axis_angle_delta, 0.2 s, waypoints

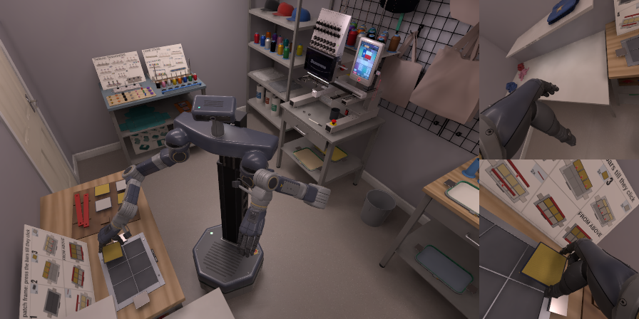R 557 -314 56, 2 -10 -99, 81 -59 7, 57, tips 15 -1 126, 16 97 126, 6 45 63, -10 42 56, -22 41 51. L 409 324 343, 0 0 -100, -100 0 0, 96, tips 15 12 123, 21 -106 124, 4 -106 125, -12 -107 122, -28 -104 102. Base. Camera 922 538 1203, -68 -33 -65, -43 90 0

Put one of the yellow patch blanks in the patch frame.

right position: 2.9 4.4 -0.1; rotation: -0.29 -0.11 0.95 1.6; gripper: 4.2; thumb: 0.0 0.6 0.1; index: 0.0 -0.5 0.1; middle: 0.0 0.0 0.0; ring: 0.0 0.0 0.0; little: 0.0 0.0 0.0
left position: 0.0 0.0 0.0; rotation: -0.56 -0.83 -0.04 0.1
base: 0.0 0.0 0.0
